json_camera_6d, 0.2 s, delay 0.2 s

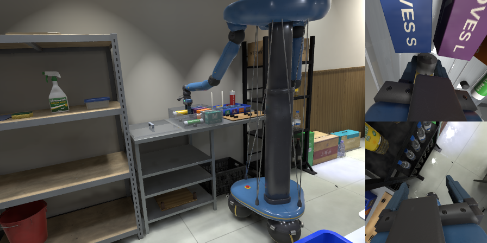R 1013 -345 1997, 25 78 57, 90 3 -44, 94. L 51 -87 2024, 7 97 22, 37 18 -91, 43. Base. Camera 1234, -7 -97 -22
{"right": {"position": [1.013, -0.345, 1.997], "rotation": [0.360, -0.620, 0.697, 0.899, 0.031, -0.437], "gripper": 0.094}, "left": {"position": [0.051, -0.087, 2.024], "rotation": [0.928, -0.148, 0.342, 0.366, 0.181, -0.913], "gripper": 0.043}, "base": [0.000, 0.000, 0.000]}

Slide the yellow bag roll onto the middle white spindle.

{"right": {"position": [1.013, -0.345, 1.997], "rotation": [0.360, -0.620, 0.697, 0.899, 0.031, -0.437], "gripper": 0.094}, "left": {"position": [0.057, -0.159, 2.010], "rotation": [0.903, -0.139, 0.406, 0.428, 0.225, -0.875], "gripper": 0.040}, "base": [0.000, 0.000, 0.000]}
